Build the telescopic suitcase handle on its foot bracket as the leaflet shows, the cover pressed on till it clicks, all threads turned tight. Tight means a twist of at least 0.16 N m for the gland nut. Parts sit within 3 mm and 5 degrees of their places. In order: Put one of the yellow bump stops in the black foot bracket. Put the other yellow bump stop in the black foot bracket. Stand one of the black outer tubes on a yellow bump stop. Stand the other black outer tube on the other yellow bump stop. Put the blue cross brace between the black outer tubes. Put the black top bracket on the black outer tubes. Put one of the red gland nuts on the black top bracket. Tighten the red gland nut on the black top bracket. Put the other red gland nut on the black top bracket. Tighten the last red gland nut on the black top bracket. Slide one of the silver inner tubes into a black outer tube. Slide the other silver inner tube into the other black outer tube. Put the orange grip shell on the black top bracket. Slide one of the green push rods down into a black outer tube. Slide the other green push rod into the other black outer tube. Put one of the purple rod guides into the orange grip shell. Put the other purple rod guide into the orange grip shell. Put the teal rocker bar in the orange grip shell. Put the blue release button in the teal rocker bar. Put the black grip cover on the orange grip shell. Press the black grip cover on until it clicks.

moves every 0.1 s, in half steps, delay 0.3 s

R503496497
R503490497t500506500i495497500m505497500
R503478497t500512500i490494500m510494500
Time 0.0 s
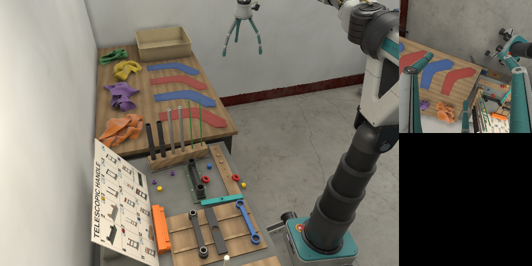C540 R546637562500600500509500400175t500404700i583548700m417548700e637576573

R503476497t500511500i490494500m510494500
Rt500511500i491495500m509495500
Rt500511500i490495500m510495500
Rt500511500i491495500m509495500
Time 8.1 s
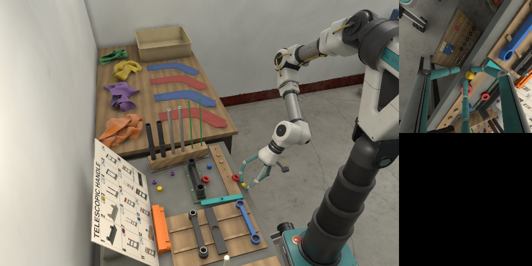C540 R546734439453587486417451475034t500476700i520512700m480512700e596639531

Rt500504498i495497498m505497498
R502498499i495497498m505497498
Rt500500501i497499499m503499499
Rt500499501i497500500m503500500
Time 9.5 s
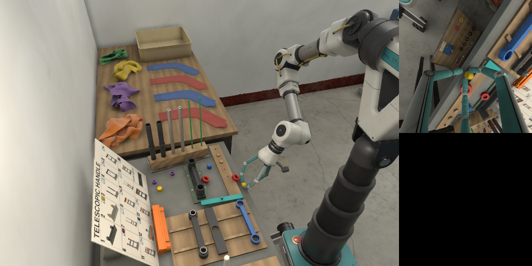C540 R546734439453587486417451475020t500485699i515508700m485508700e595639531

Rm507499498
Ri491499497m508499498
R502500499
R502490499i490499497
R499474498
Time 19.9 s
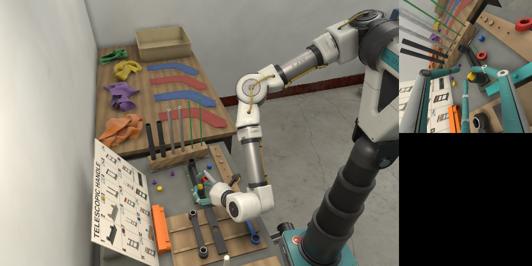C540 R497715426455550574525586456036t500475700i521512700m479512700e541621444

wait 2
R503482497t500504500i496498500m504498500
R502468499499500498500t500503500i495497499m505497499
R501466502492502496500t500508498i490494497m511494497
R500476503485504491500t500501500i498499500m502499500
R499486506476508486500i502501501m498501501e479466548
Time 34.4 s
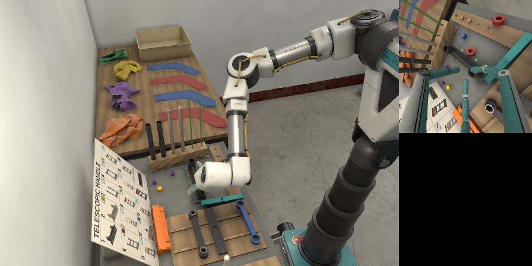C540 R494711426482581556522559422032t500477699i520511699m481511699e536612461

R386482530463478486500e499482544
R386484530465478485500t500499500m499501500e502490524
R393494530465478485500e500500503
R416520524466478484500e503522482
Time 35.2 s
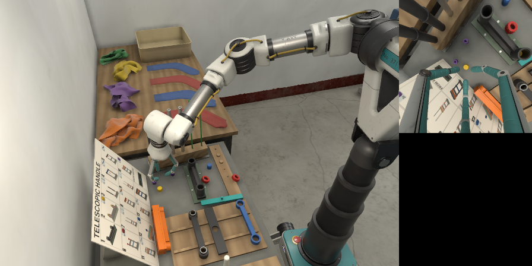C540 R457710434491599513550515415034t500477700i520511700m480512700e535605474

R503532500e506528462
R504516499
R504508499
hold
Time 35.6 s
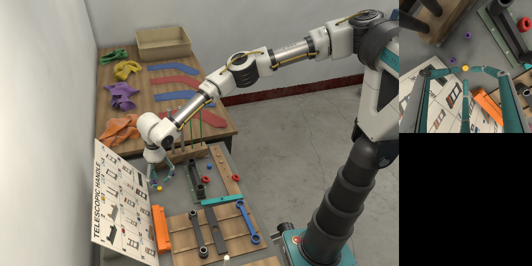C540 R454721434498600500557501418034t500477700i520511700m480512700e536613465

hold
hold
hold
hold
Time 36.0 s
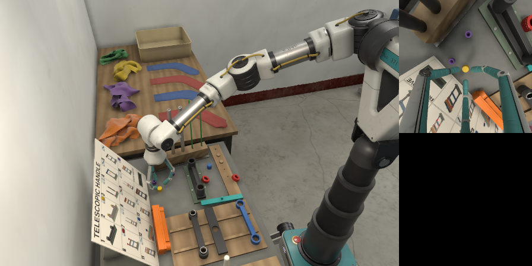C540 R454723434497600500558502418034t500477700i520511700m480512700e537615463

hold
hold
R507494499
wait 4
R500506500500500497500
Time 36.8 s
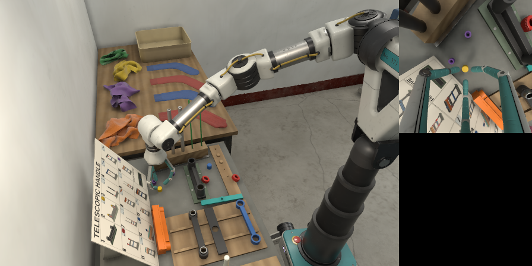C540 R455723434497600500558502418034t500477700i520511700m480512700e537615464

R500516500500502497500
R506522498499502496500e518526383
R509514498e519520405
Re512510442
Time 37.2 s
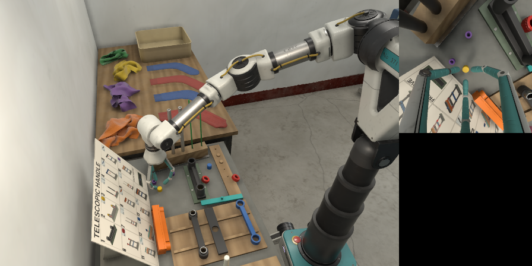C540 R454724435498600500558501418034t500477700i520511700m480512700e537615462

hold
hold
hold
hold
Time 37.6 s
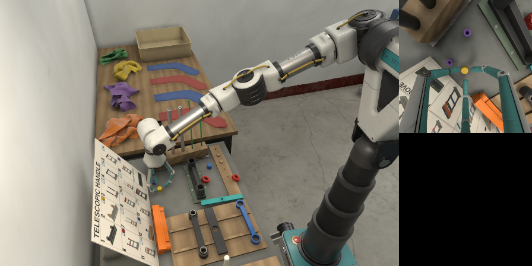C540 R454727434500600499557500418034t500477700i520511700m480512700e540618446

hold
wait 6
R501496502502500506500e489496563
R507498502500500510500
R514500504499500511500
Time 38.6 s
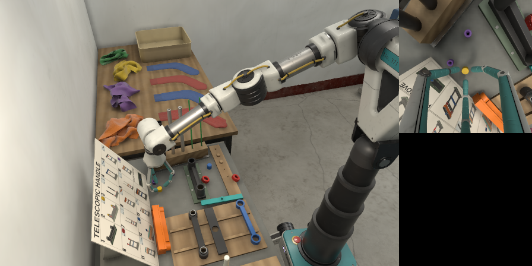C540 R454727434500600500557500418034t500477700i520511700m480512700e540618446

R518502503497500513500
R515502496496498514500
R511506494497498513500
R506514495
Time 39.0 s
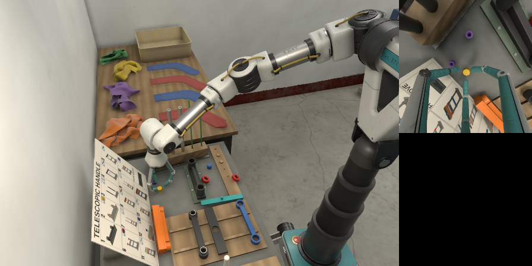C540 R454728436494600500557504418034t500477700i520511700m480512700e538617463

R505520496498500504500
R502514496
hold
hold
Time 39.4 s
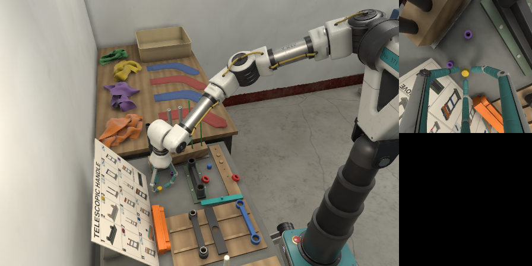C540 R455730435488599499557506418034t500477700i520511700m480512700e538616473

Rt500503500i497499500m502498500
Rt500505500i495497500m504497500
Rt500505500m504497500
Rt500505500i495497500m505498500
Rt500505500i496498500m505498500
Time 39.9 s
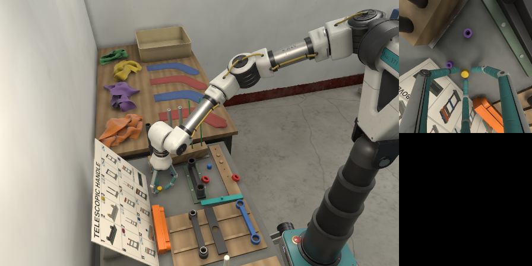C540 R455731435487599499557506418032t500478700i519511700m480511700e539618472

Rt500503499i496498499m503498499
Rt500506498i492496497m508495497
Rt500508497i490494496m510493496
hold
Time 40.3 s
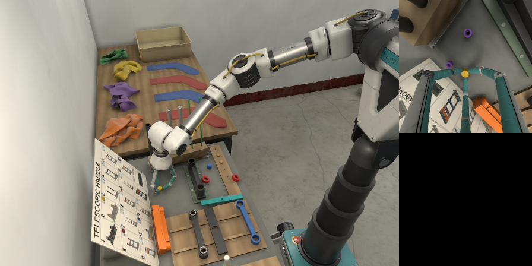C540 R455731435487599498557506418019t500484700i513507700m486509700e539618472

Rt500506498i493496497m508495497
hold
hold
hold
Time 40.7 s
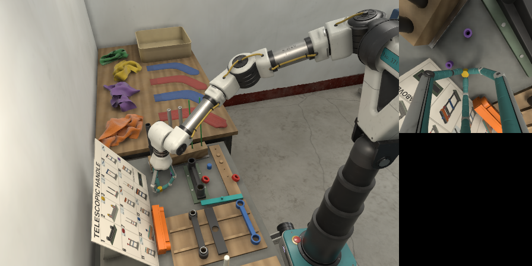C540 R455731435487599498557506418016t500486699i511507699m487508699e539618472

hold
R502498499
hold
hold
hold
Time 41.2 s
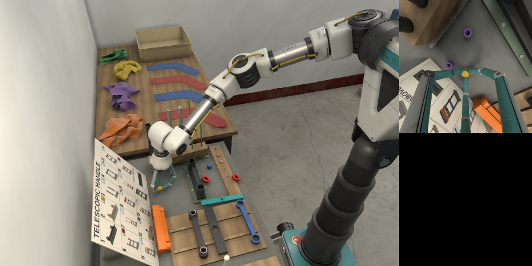C540 R455731435487599498557506418016t500486699i511507699m487508699e539618472

R504480499
R506460501
R516438510500502500500e493458555
R532428523500506500500t500503499i496498499m504498499e500450582
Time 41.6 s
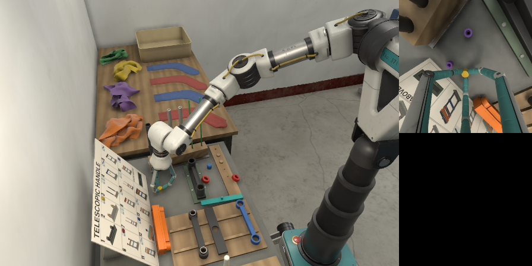C540 R455731435487599498557506418016t500486699i512507699m487508699e539618472

R556436545501510502500t500495502i506504503m495503503e513448612
R580452561500514503500e526456628
R596464574500516503500t500496502m495503502e540464632
R579474557498512501500i502501501e540480601
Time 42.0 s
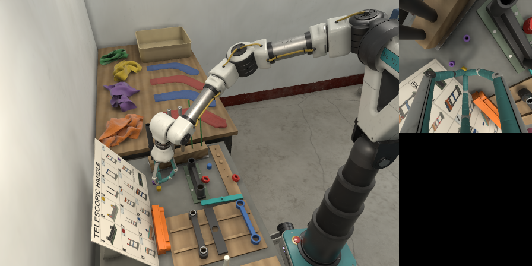C540 R458721437487599499555506417001t500492697i505503696m494503697e538612481

R545484531e523492551
hold
hold
hold
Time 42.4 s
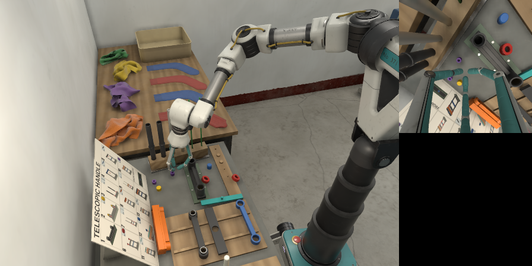C540 R472715449485599500548507412014t500487699i512507700m488507699e544604504

hold
hold
hold
hold
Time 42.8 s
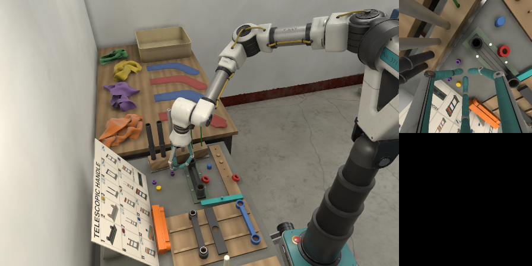C540 R473715449485599500547507412014t500487699i512507700m488507699e545604506

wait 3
R500488497500502500500t500495500i504502500m496502500
R495480494500504500500t500490500i508505500m491505500
R487480487499516498500
R483490483497528497500
R477500478496538495500m499501500
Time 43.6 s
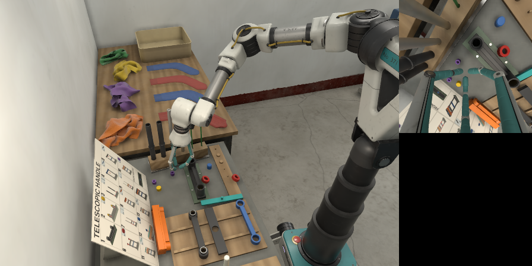C540 R473715449485599500547507412017t500485699i513508700m487507699e545604506

R472506474495540497500i501500500
R469508474495542497500
R469508474496542498500
R469508474496542498500
